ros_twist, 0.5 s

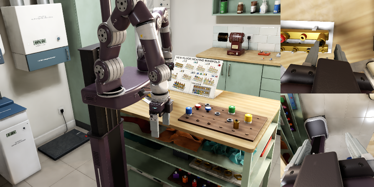R 329 -248 269, 0 0 -100, 0 -100 0, 94. L 16 567 185, 0 1 -100, 74 -67 -1, 42. Base. Camera 693 -1024 759, -46 81 -37, 88 48 -6

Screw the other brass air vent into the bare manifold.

right_twist: {linear: {x: 0.001, y: 0.000, z: 0.000}, angular: {x: 0.00, y: 0.00, z: 0.00}}
right_gripper: {position: 0.094}
left_twist: {linear: {x: 0.203, y: -0.091, z: -0.010}, angular: {x: 0.01, y: -0.01, z: 0.55}}
left_gripper: {position: 0.045}
cmd_vel: {linear: {x: 0.000, y: 0.000}, angular: {z: 0.000}}
